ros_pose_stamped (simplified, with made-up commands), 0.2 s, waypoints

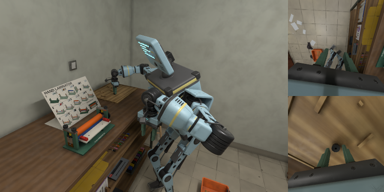R 312 -662 37, 0 -1 -100, 10 -99 1, 39. L 380 338 221, 0 0 -100, 51 -86 0, 48. Base. Camera 673 918 719, -37 -83 -41, -92 38 5
right_pose: {position: {x: 0.3115, y: -0.6617, z: 0.0368}, orientation: {x: 0.999, y: 0.050, z: -0.001, w: 0.003}}
right_gripper: {position: 0.0387}
left_pose: {position: {x: 0.3798, y: 0.3378, z: 0.2207}, orientation: {x: 0.965, y: 0.264, z: 0.000, w: 0.000}}
left_gripper: {position: 0.0482}
base: {forward: 0.0000, left: 0.0000, turn_left: 0.000}

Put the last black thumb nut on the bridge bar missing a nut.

right_pose: {position: {x: 0.3115, y: -0.6611, z: 0.0264}, orientation: {x: 0.999, y: 0.050, z: 0.000, w: 0.003}}
left_pose: {position: {x: 0.3797, y: 0.3378, z: 0.2206}, orientation: {x: 0.965, y: 0.264, z: 0.000, w: 0.000}}
base: {forward: 0.0002, left: 0.0002, turn_left: 0.000}
